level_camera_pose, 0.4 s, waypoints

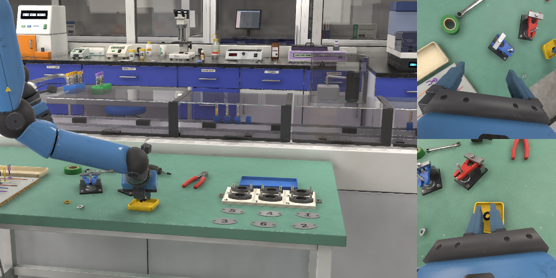R -189 531 1592, 1 64 77, 100 0 -1, 19. L -504 403 1764, 35 92 17, 62 -10 -78, 94. Camera 572, 0 22 97, 100 -1 0
R453633648501564577600500499019 L374601691535592517562490422094

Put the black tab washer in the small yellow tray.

R453633648501564577600500499011
